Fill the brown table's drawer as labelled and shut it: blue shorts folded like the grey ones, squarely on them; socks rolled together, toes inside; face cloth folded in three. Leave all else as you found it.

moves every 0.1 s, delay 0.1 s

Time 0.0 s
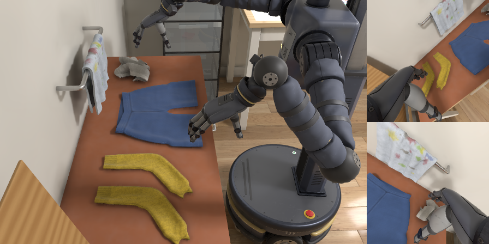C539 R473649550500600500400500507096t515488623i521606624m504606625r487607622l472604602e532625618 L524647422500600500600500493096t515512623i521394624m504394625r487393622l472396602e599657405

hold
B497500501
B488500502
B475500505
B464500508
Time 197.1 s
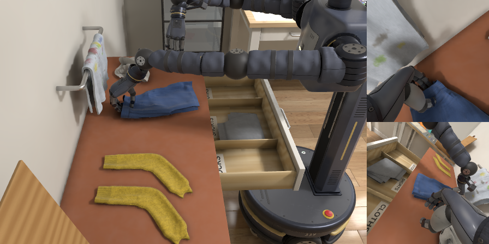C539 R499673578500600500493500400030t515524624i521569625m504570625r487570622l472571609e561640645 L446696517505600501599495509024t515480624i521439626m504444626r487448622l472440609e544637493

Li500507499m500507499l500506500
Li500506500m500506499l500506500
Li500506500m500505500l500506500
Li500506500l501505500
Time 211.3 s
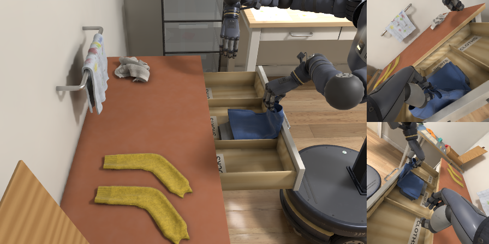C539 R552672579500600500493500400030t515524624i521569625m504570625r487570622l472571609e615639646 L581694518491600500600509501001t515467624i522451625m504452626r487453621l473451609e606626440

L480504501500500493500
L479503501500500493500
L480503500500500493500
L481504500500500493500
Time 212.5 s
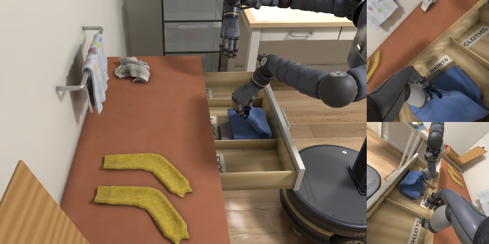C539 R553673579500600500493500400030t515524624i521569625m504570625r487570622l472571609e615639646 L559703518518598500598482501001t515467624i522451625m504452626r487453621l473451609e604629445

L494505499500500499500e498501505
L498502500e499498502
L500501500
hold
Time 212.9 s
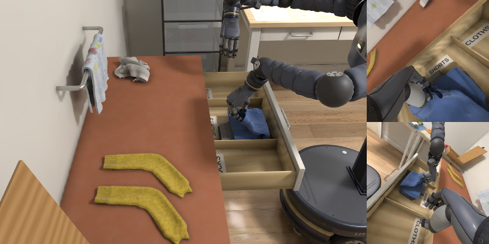C539 R553673579500600500493500400030t515524624i521569625m504570625r487570622l472571609e615639646 L556706518520598500598480501001t515467624i522451625m504452626r487453621l473451609e603630447

hold
L498501500
L496502500
L492505501
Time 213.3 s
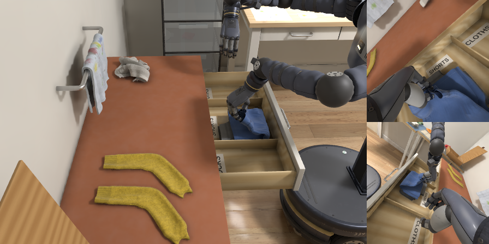C539 R553673579500600500493500400030t515524624i521569625m504570625r487570622l472571609e615639646 L556706518520598500598480501001t515467624i522451625m504452626r487453621l473451609e603630447

L489508501
L488510501
L489510500
L490510500500500502500
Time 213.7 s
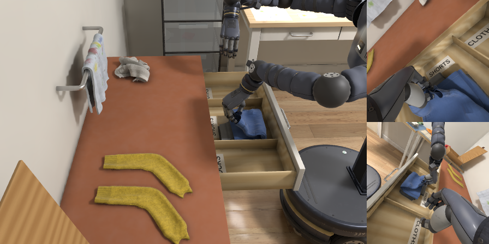C539 R553673579500600500493500400030t515524624i521569625m504570625r487570622l472571609e615640646 L551710518520598500598480501001t515467624i522451625m504452626r487453621l473451609e602633450

L490511500500500503500
L491513500500499503500
L493512500500500503500
L495509500500500503500
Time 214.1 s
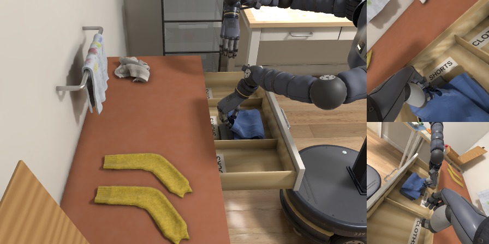C539 R553673579500600500493500400030t515524624i521569625m504570625r487570622l472571609e615640646 L547714518517599500599483501001t515467624i522451625m504452626r487453621l473451609e602636452

L497506500
L499503500
hold
hold
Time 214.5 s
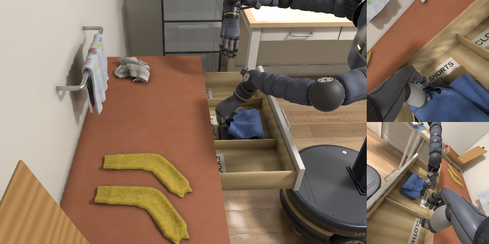C539 R553673579500600500493500400030t515524624i521569625m504570625r487570622l472571609e615640646 L545717518514599500599486501001t515467624i522451625m504452626r487453621l473451609e601638453

L500500500501500501500t505461480
Lt504467485i497518491m501507495r500496501l499497500
L499500500500500501500t501486495i499500498m500494499r500492500l498490501
L498499500500500502500t500503500i499486501m500486500r500482501l499483500
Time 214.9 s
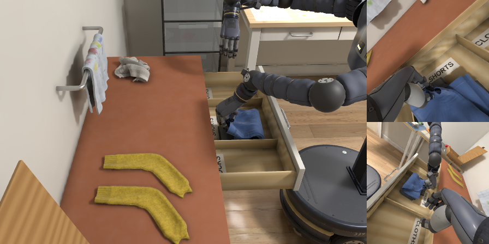C539 R553673579500600500493500400030t515524624i521569625m504570625r487570622l472571609e615640646 L545717518513599500599487501002t515467624i522449626m505450626r487450622l472448610e602638452

L499500500500500503500t500507501i499483500m499483500r500486500
L499500499500500503500t500511501i499484499m500485499r501492499l501491499e500497499
L499500499500500503500i500491499m500492499r500494499l501494499
L499499500500500503500t500502500i500498499m500498499
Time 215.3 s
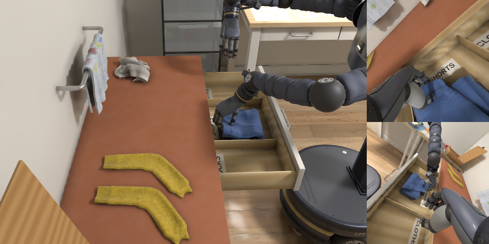C539 R553673579500600500493500400030t515524624i521569625m504570625r487570622l472571609e615640646 L544717518509600500600491501026t515473624i521432625m504433625r488437621l472434609e602638452

Li500501500m500501500
L500500500500500501500t500497500i500499500m500499500r500501500l500501500
Lt500492499i500501500m500501500r500503500l500502500
Lt501487497i500504499m500502499
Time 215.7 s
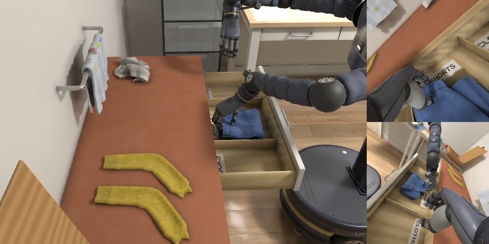C539 R553673579500600500493500400030t515524624i521569625m504570625r487570622l472571609e615640646 L544717518507600500600493501027t515473624i521431625m504432625r487433621l472431609e602637452

Lt501486496i500506499m500503499
Lt501491497l500502500
Lt500500501i500501500m500501500r500501500
L499497499500500503500t499505502i500498501m500500501
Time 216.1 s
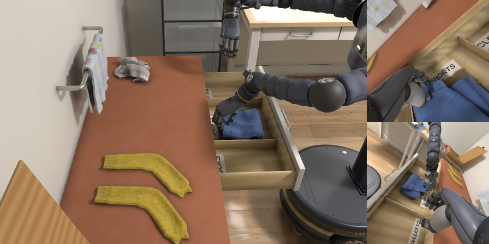C539 R553673579500600500493500400030t515524624i521569625m504570625r487570622l472571609e615640646 L544717518507600500600493501009t516460621i521436624m504434624r487436621l472433609e602638452

L498494499500500507500t499506502r500502500l500502500
L498493500500500509500
L498493500500500510500t500503501r500502500
L499494500500500509500t500503501i500499500
